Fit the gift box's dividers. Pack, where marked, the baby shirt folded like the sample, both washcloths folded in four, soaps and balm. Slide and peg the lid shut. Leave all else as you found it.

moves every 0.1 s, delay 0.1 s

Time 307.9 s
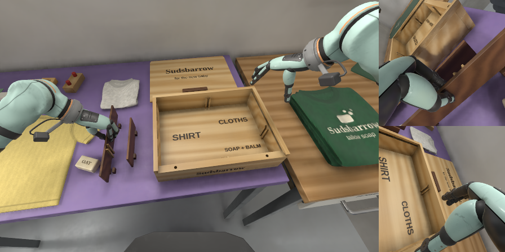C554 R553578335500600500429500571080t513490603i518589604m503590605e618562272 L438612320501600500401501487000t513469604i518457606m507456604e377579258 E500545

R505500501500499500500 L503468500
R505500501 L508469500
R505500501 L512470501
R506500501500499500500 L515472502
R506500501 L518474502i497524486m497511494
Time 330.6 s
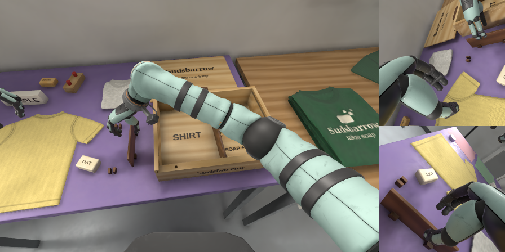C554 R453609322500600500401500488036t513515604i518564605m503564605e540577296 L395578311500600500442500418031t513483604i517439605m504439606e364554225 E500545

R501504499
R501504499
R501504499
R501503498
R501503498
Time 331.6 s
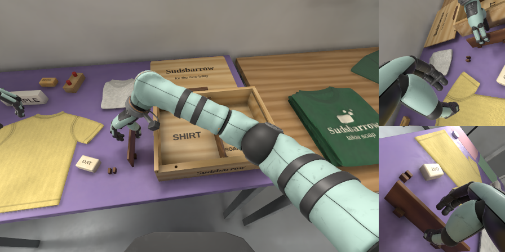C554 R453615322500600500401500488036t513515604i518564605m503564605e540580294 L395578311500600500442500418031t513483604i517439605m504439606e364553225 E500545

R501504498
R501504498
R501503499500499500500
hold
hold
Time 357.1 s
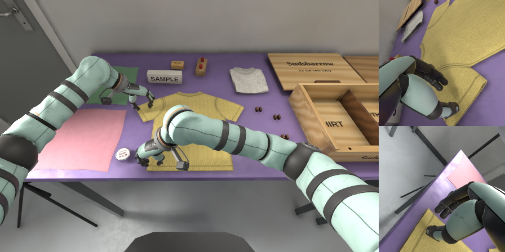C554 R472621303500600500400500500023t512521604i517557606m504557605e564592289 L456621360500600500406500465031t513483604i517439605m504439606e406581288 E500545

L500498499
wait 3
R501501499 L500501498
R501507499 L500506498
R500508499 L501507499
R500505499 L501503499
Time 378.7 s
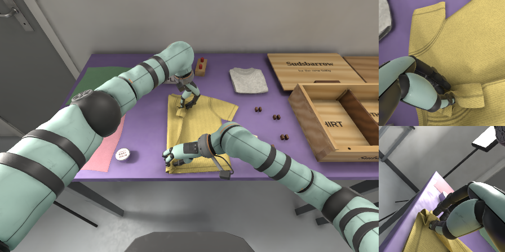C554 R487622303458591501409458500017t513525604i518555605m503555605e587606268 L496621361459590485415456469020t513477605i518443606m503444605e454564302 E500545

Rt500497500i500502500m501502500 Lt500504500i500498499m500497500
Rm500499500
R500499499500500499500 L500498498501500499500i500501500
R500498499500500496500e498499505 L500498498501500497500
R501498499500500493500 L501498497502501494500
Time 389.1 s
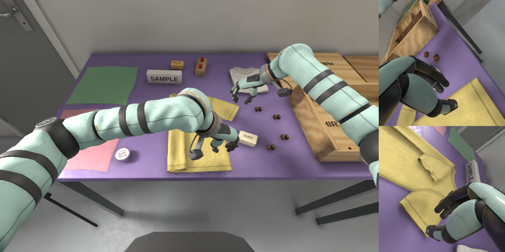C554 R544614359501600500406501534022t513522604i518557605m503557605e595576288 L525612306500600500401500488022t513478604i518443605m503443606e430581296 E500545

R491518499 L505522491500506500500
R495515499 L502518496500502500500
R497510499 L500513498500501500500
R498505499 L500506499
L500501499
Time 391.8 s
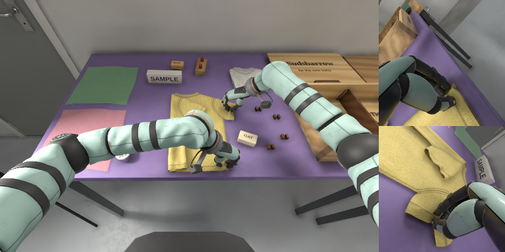C554 R539626361500600501406500534000t513535602i517547603m503546603e591581288 L526625303500600500400500497008t513472604i518451606m503452606e431587293 E500545

R496502500t502517492i499487495m501495499 L496501500t500496500i500506500m500506500
R496502500t502518492 L497501500t500496500i500506499m500505500
Rm500495498 L498501499t500495500i500507498m500506499
R499502500i500486495 L498501499t500494500m500505499
Rt503519491i501486494m500495498 Lt501493498m500503498
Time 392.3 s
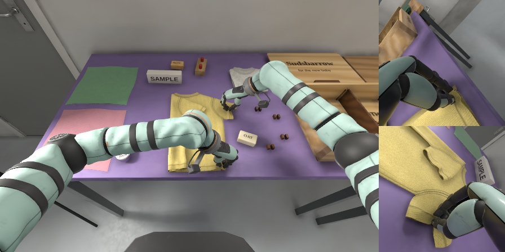C554 R538626361500600501406500534000t512535602i516547604m504545603e590581289 L525625303500600500400500497000t512470605i518457606m503458606e430587293 E500545

Lt502482493i498513495m501507496
R499502499t503520491i500486494m500494498 Lt503472487i497520491m501511494
L499501500t504470485i497521489m501512494
hold
Rt503521490i499485493
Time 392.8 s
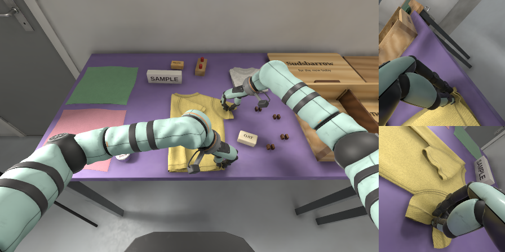C554 R538625361500600501406500534000t513535603i518546604m503545604e590581289 L525625303500600500400500497000t513470605i518458605m505459606e430587293 E500545

Rm501494497
hold
hold
hold
hold
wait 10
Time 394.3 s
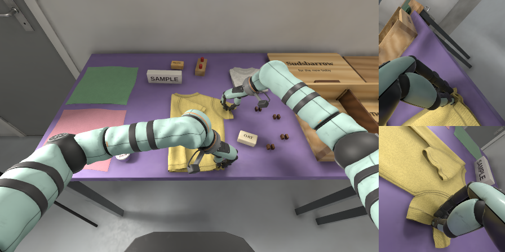C554 R538625361500600501406500534000t512535603i515547604m504545604e590581289 L525625303500600500400500497000t512470605i518459605m505460606e430587293 E500545

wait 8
R500499499 L499499499
R499496499 L499498499
R498491499 L499495499
R497486499 L498492499
R497483498 L497490498500499499500
R496482498499500500500 L496490498500499498500
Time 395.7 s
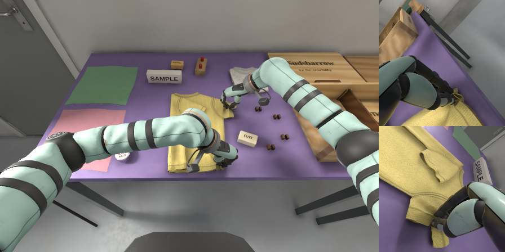C554 R537621361500600500406500534000t512535603i514547604m504545604e591579289 L524623303500600500400500497000t512470605i518459605m505460606e429586293 E500545

R494483499 L496492499500500497500
R493484499499501499500 L495494500500500496500
R490485499499501497500 L495495499500500495500
R488487499499501496500 L495496498501500495500
R486487499499501496500 L495497499501500495500
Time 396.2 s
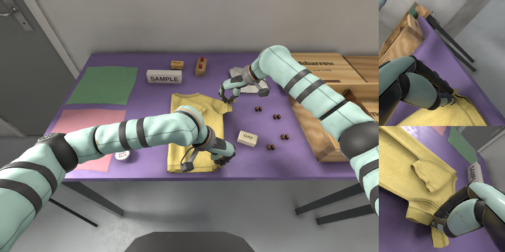C554 R534614361502600499406503535000t512535603i514547604m504545604e590575291 L523620303506600500400506496000t512470605i518459605m505460606e425587292 E500545

R486488499498502496500 L495497499500500495500
R485489500498502496500 L495497499500500495500
R485491499498502495500 L495498499500500495500
R484494499498502494500 L496499499500500495500
R482497499498502494500 L496499499500500495500
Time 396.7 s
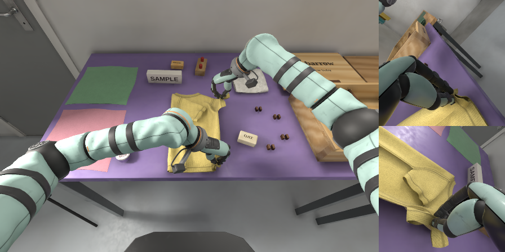C554 R526608361512599494409513538000t512535603i514547604m504545604e582569297 L520619303517599500401517496000t512470605i518459605m505460606e419590288 E500545

R482498499498503494500 L496499499500500495500
R483499499498503494500 L496500499501500495500
R483501499498502494500 L496500499501500495500
R483502499497502494500 L496499498500500495500
R484504499497503494500 L496499498500500495500
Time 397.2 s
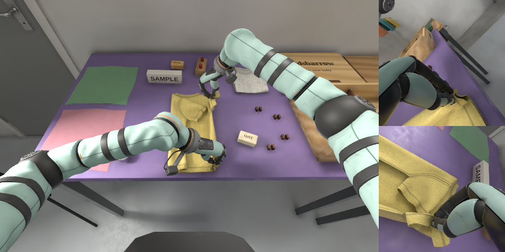C554 R518609361522597490412524541000t512535603i514547604m504545604e574566300 L519619303525597501403525496000t512470605i518459605m505460606e416593284 E500545

R486507499498503495500 L496500499500500495500
R487509499498502495500 L496501499500500495500
R488510499498502495500 L497502499501500495500
R488511499498502495500 L497502499501500495500
R488511499498502496500 L497503499500500495500
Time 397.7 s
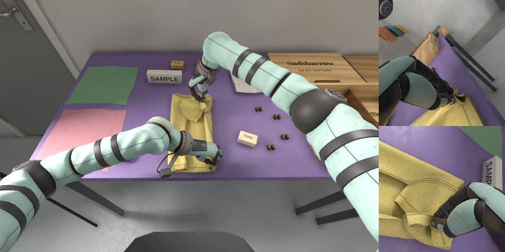C554 R510614361532593483418536544000t512535603i514547604m504545604e559564302 L517620303535594502407535497000t512470605i518459605m505460606e412597279 E500545

R489509499498502496500 L497502499500500496500
R490508498498502496500 L497502499500500497500
R493506498499501497500 L498501499500500497500
R496503498500501498500 L499501498500500498500
R498501498
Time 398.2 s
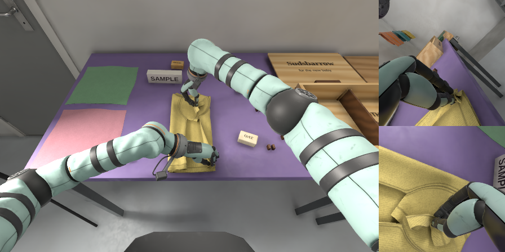C554 R505619361537590478422543545000t512535603i514547604m504545604e549564302 L516621303541591501409541496000t512470605i518459605m505460606e410599276 E500545

hold
hold
hold
R501498498
hold
R502498497 L502499499
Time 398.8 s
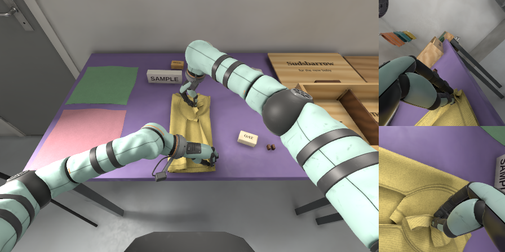C554 R504620361538590478422544545000t512535603i514547604m504545604e547564302 L516622303542591501409542496000t512470605i518459605m505460606e410599275 E500545

hold
R502499498
hold
hold
R498497498501503502500 L500498499
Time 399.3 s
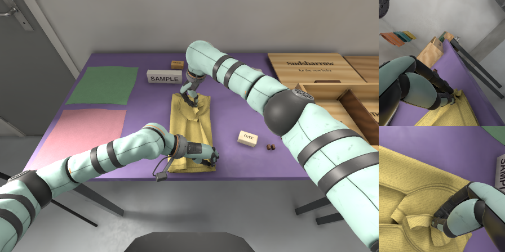C554 R504620361538590478422544545000t512535603i514547604m504545604e548564302 L516622303542591501409542496000t512470605i518459605m505460606e410599276 E500545

R496497498503506504500 L499498499501500499500
R495498498504507505500 L498498499
R495498497503508505500 L498498499
R495498498503508505500 L498498498
R495498498503507505500 L498498498
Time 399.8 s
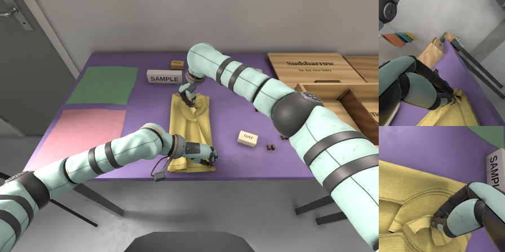C554 R501620361528593479425536556000t512535603i514547604m504545604e553566302 L515622303543590502410543497000t512470605i518459605m505460606e409599275 E500545

R497498498502504503500
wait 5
Li498518491
Rt503513494i502490496m500499498 Lt503478490i499511495m499504496
Rt502497500i503502500m499507501 Lt501494497i500496500m499492500
Rt501486502i501510501m499510501 Lt501506499i501485501m499486500
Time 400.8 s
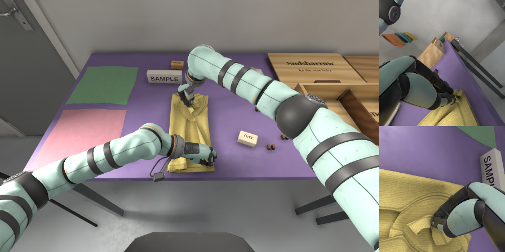C554 R500620360524595480427532561000t512535603i515547604m504546604e556567302 L515621302543590502410543497000t511470605i515459605m504459605e408599275 E500545

Rt500484502i502513501m499513501 Lt502508499i503483501m500487500
Rt500486502 Lt501511500i502485499m500488499
Rt500494500i501505500 Lt500506501i501494500m500494500
Rt500498500 Lt500502500
Li500501500
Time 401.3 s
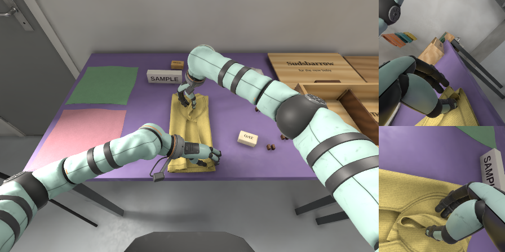C554 R500620360524595480427532561027t513520604i518559605m503559605e556567302 L515621302543590502410543497024t513479605i518442605m503443605e408599275 E500545

R501498498502502501500 L500499499500500503500t500499500
R502498498503505502500m500499500 L499499500500500506500
R503498498503507503500 L499498500500500508500
R503498498504509504500 L499499499500500511500
R504499497506511504500 L498499499499500513500
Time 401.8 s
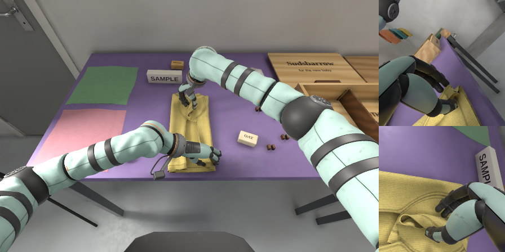C554 R500620360519596482432526568027t513519604i518559605m503559605e561568301 L514622303534594502406534497022t513478605i518443605m503443605e410595279 E500545

R504499497507513505500 L498498499499501514500
R504499497506513505500 L497498499499501514500
R503499497506512505500e514502497 L496499499500500514500
R503499497507512505500 L492499500500500512500
R503499497507513504500 L488498499500500508500
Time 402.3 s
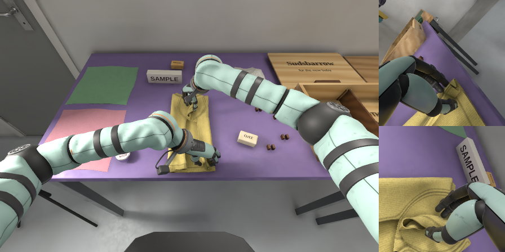C554 R501620360508599490446513583027t513519604i518559605m503558605e569570300 L511622303511599501401511497022t513478605i518443605m503443605e413588287 E500545

R502499497506513504500 L485499499500500505500
R500499496505512504500 L484498499499500504500e491497498
R494499496504510503500 L485496498499499503500e490497497
R488500496502508501500 L486494498500497502500
R484500496501506500500 L487491497500496501500
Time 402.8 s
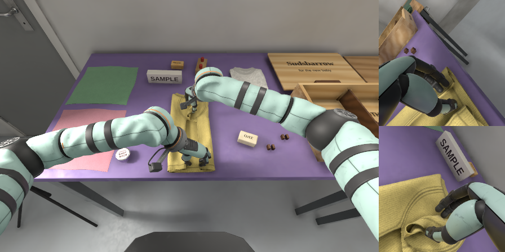C554 R500621359500600500468500595027t513519604i518559605m503558605e571574298 L502621303500600500400500496022t513478605i518443605m503443605e408583287 E500545

R483500496500505500500 L488488496500495500500
R483499496500503500500 L488487496500494500500
R484499497 L488488496500494500500
R484499498 L488488497500494500500
R484498497 L488488497500493500500
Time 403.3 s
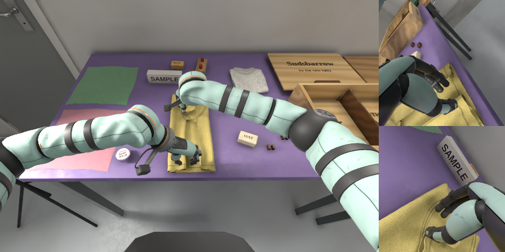C554 R491621358500600500474500596027t513519604i518559605m503558605e562575299 L495616301500600500401500485022t513478605i518443605m503443605e401579285 E500545

R486496496 L488489496500492500500
R489492495500499500500 L487490496500491500500
R495488493500498500500 L487490496500490500500
R500485491500497500500 L487490496500490500500
R503483491500497500500 L488490497500490501500
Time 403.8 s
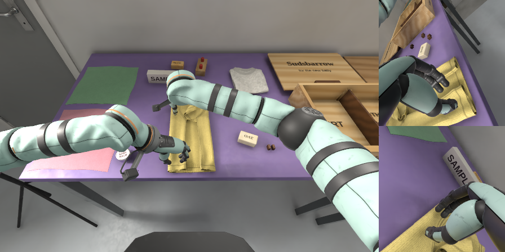C554 R485618355500600500472500596027t513519604i518559605m503558605e560573300 L488610300500600500405500468022t513478605i518443605m503443605e393575282 E500545

R503483491500497501500 L488490497500490501500
R503485492500497501500 L489491497500491500500
R503487493500497500500 L490492497500492500500
R502489494 L492493497500494500500
R502491496500499500500 L494495498500496500500
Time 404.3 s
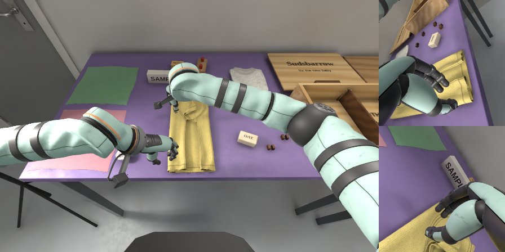C554 R486611352499600500467499594027t513519604i518559605m503558605e563571300 L482607299500600500411500454022t513478605i518443605m503443605e389571279 E500545

hold
L500498499
hold
hold
R504499500
R509499502500501500500
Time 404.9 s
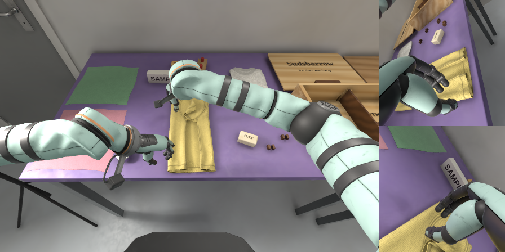C554 R487609351499600500466500594027t513519604i518559605m503558605e565571300 L480605299500600500413500450022t513478605i518443605m503443605e387570278 E500545

R514500504500502500500
R518500506500502500500
R520501508500502500500
R522501508500503500500
R523501508500503500500e513497499
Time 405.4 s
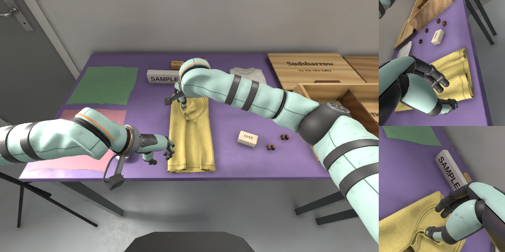C554 R495610355500600500469500595027t513519604i518559605m503558605e571571299 L480605299500600500413500450022t513478605i518443605m503443605e387570278 E500545

R523502509500503500500
R522503509500503500500
R521504508
R520509507500501500500
R516514505
